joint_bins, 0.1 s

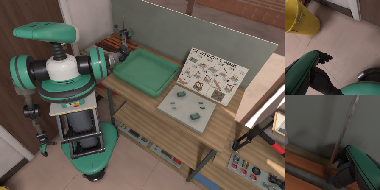R joints 68 40 -38 41 32 -42 55, 741 -516 891, 41 13 -90, 63 -76 18, 19, tips 16 24 124, 15 73 126, 6 44 74, -10 40 66, -22 39 60. L joints -8 10 5 23 12 -19 97, -5 334 321, 5 -47 -88, 40 -80 45, 96, tips 15 12 123, 21 -106 124, 4 -106 125, -13 -107 122, -28 -104 102. Torso joints 233. Base. Camera -829 -191 1829, 62 -23 -75, -28 -96 6

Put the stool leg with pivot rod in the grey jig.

129 128 128 127 130 127 125 58 128 128 128 128 128 128 128 128 128 128 128 128 128 128 128 128 128 128 128 128 128 128 255 128 128 128 128 128 128 128 128 128 128 128 128 128 128 128 128 128 128 128
